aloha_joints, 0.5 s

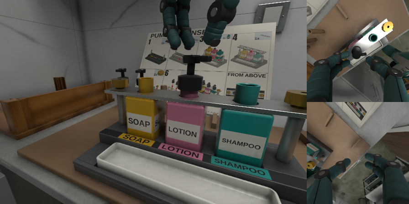R joints 111 81 -83 102 110 -92 111, 455 -288 184, 1 0 -100, 41 -91 0, 33, tips 0 -26 145, 12 24 146, -12 24 147. L joints 124 37 -81 96 -65 87 -69, 390 -33 193, 0 0 -100, -89 -46 0, 37, tips 0 27 145, 12 -26 146, -12 -26 147. Torso joints 470. Base. Head 4 17. Camera 200 6 165, 95 6 -30, 6 -100 0
[2.160, 0.649, -1.414, 1.668, -1.128, 1.520, -1.203, 0.29, 0.000, 0.027, 0.145, 0.012, -0.026, 0.146, -0.012, -0.026, 0.147, 1.931, 1.408, -1.445, 1.781, 1.913, -1.609, 1.939, 0.26, 0.000, -0.026, 0.145, 0.012, 0.024, 0.146, -0.012, 0.024, 0.147, 0.470, 0.000, 0.000, 0.000, 0.065, 0.305]

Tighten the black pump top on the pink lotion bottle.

[2.273, 0.654, -1.564, 1.652, -1.023, 1.420, -0.147, 0.29, 0.000, 0.027, 0.145, 0.012, -0.026, 0.146, -0.012, -0.026, 0.147, 1.929, 1.406, -1.446, 1.781, 1.913, -1.607, 1.938, 0.26, 0.000, -0.026, 0.145, 0.012, 0.025, 0.146, -0.012, 0.024, 0.147, 0.471, 0.000, 0.000, 0.000, 0.064, 0.305]
